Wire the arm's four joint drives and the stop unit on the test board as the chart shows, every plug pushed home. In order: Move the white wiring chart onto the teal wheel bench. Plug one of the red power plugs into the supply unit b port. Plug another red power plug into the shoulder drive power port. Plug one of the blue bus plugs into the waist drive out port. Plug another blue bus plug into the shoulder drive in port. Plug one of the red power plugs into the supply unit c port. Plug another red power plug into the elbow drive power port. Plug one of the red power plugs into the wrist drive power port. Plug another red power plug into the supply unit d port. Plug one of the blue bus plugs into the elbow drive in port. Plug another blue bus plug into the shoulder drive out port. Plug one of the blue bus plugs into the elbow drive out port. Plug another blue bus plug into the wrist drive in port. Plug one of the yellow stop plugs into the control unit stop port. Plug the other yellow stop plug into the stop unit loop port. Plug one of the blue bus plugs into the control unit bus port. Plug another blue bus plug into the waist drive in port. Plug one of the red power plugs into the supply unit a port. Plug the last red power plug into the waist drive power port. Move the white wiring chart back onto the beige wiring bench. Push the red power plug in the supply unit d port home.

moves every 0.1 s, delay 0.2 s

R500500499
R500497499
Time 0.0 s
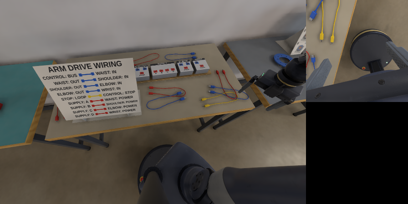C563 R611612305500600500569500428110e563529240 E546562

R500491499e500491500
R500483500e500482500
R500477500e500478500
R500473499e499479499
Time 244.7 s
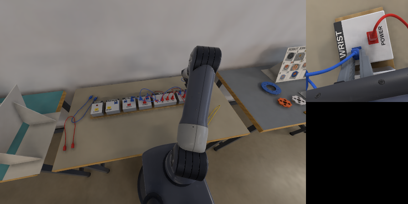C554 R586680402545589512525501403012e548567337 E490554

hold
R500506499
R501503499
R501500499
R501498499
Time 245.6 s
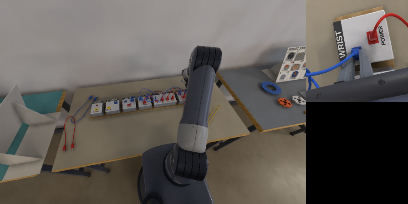C555 R586680401544589512525501403012e548567337 E490554

hold
hold
R499494499
R496484498
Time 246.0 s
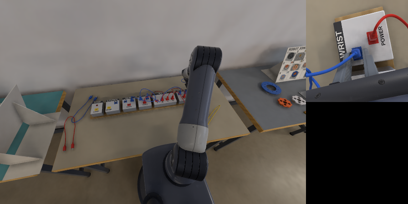C555 R586680401544589512525501403023e548567337 E490554

R493470496
R490457494
R490451492500499502500
R491453489499498505500
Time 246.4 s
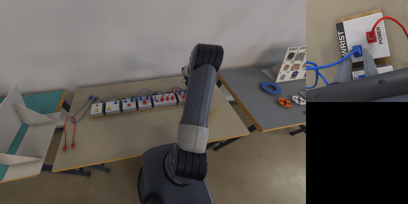C555 R584673401544589512525501403023e547563333 E490554

R495460484497496508500
R501469478496494512500
R507479472495492515500
R511489467494492516500
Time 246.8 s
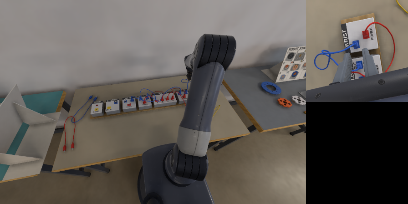C555 R581654396537592512529501404023e545550322 E490554

R514496465493492516500
R515498465493492516500
R515500465492492515500
R514502464492492515500
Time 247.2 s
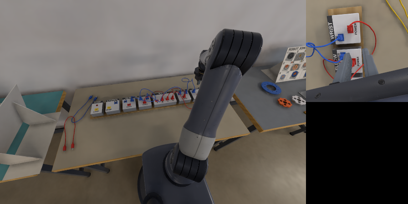C555 R585648383514599507539501408023e551545312 E490554

R513504465492492515500
R514507465491492514500
R514510466490492514500
R514513467490492513500
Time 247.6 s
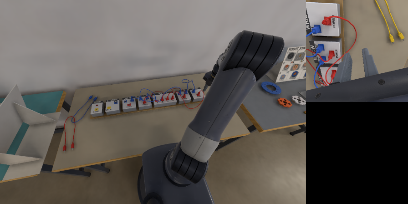C555 R591649368491600496550501414023e560545309 E490554

R513517469490492513500
R511521471490492513500
R510525474489492513500
R509528476488491512500
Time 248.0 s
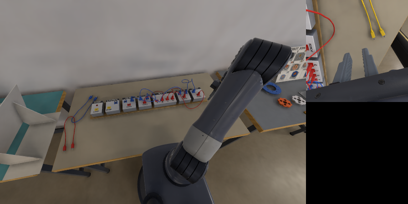C555 R597654354473594480560501420023e570551311 E490554

R507530479488491511500
R505532481488492511500
R504533483488492511500
R502533484488492511500
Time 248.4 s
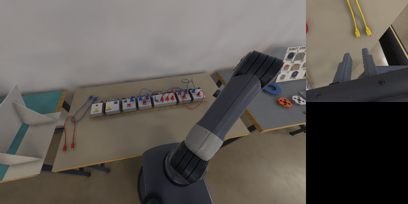C555 R601666343460583461570500429023e581564318 E490554

R499531485489493509500
R497526486491494506500
R496519488495496504500
R495512490
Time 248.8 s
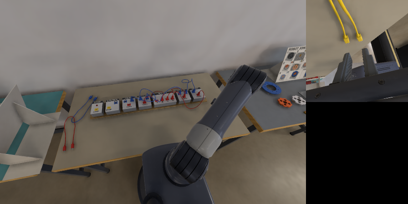C555 R602681336453567442578500437023e589582326 E490554

R496508493
R498503497500500500500
hold
hold
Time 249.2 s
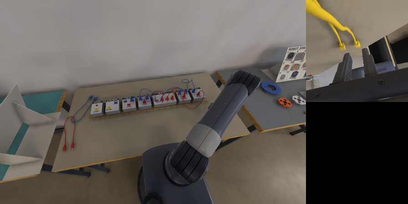C555 R600687332453562438580500440023e590587328 E490554

hold
R492503490500500500505
R484508481
R484510479499499499500
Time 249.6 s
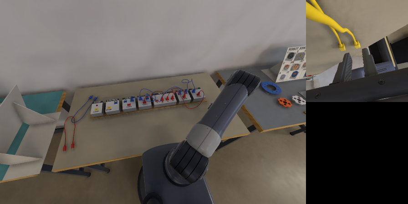C555 R600688332453562437580500440023e590587328 E490554

R487511483
R491511489500499500500
R495510493
R498507496
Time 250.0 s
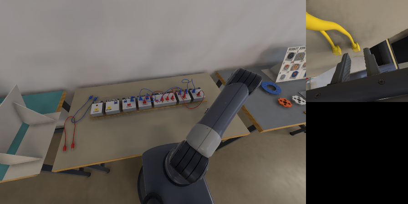C555 R593692324454562436581499441028e589585328 E490554

R499504498
R499502499
hold
hold
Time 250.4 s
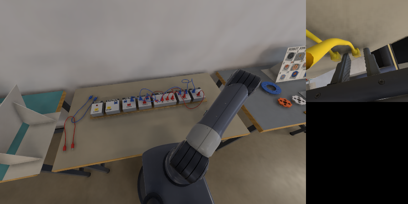C555 R593695323454562436581500441028e590587328 E490554

hold
R500499500500500500472
hold
hold
hold
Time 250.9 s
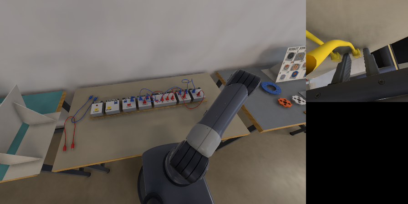C555 R593695323454562436581500441022e590587328 E490554

hold
hold
R498494499
R495483500
R489471502503499498500
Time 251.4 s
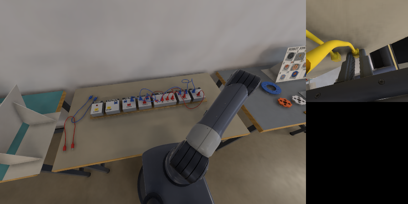C555 R593695323454562436581500441012e590587328 E490554

R481461504507496495500
R472457505509494494500
R466459506510494494500
R463463507510494494500
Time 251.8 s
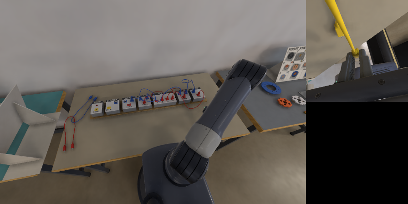C555 R586682324460568439583500444012e583574325 E490554

R460466508511493494500
R456470509511493494500
R454474510511494495500
R453478510512494495500
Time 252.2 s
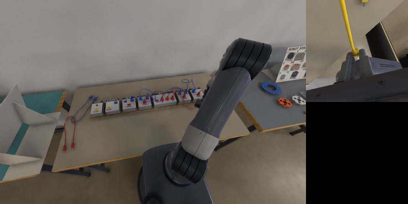C555 R570666328473581447588499453012e564552317 E490554

R452481510512494495500
R449484511512494496500
R449487511512494496500
R449489511512493496500
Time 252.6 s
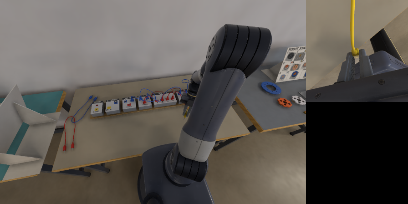C554 R549657333485591461592499462012e546540305 E490554

R449491512512493497500
R448493512512494498500
R448494512513494498500
R447495513513493497500
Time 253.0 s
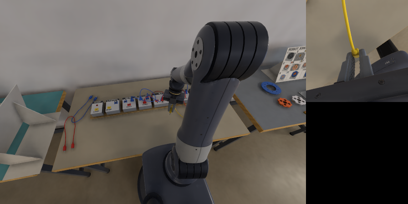C554 R526652338494597477596499472012e534534295 E490554

R447496513513493498500
R447497513513494499500
R446498513513494499500
R445499513513493498500
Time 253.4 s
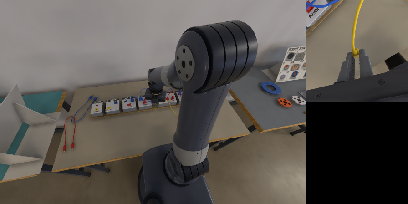C554 R503650343500600495598499482012e526533289 E490554

R446499513513493499500
R446500513514493500500
R447500513514493500500
R446501514514493500500
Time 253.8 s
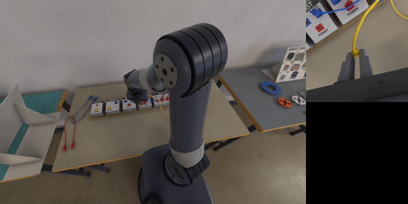C554 R479650349502599515600499491012e517534289 E490554

R446501514513493500500
R445502513513493501500
R445502513514493501500
R445505513514493501500
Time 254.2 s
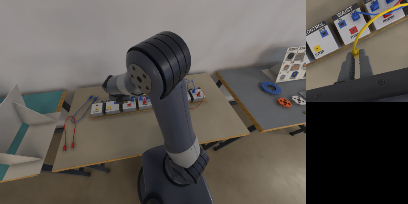C554 R455650354500594535600499502012e505539292 E490554

R447510513514493502500
R452519512513493502500
R460531510512493502500
R473537507509495502500
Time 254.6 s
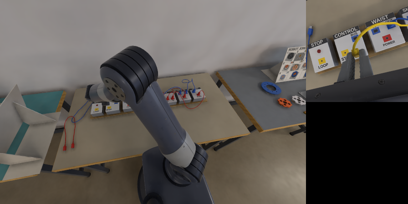C554 R431654360494585553599500512012e490546294 E490554

R486536504
R496529502
R500521501
R501512500
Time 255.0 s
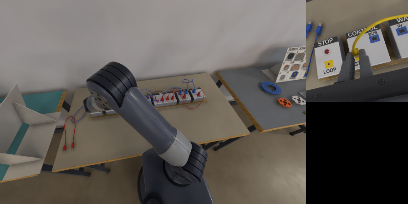C554 R421669362490579560598500518012e477558297 E490554

hold
hold
hold
hold
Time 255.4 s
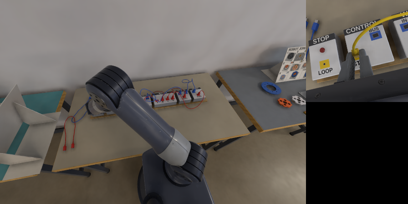C554 R421673362489579560598500518012e474562299 E490554

R502500500
R503500500501500500500
hold
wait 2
R499502502
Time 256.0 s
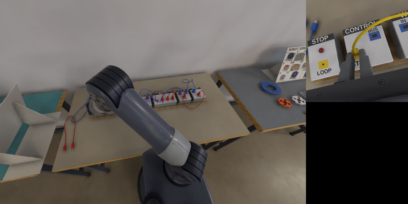C554 R421674362489579561598500518012e474562299 E490554

R498505503500500501500
R499505503
R501503501
R501503499
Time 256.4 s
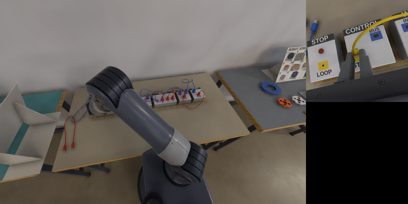C555 R420675363489579561598500518012e473563300 E490554

R501504499
R501505500
R502506500
hold
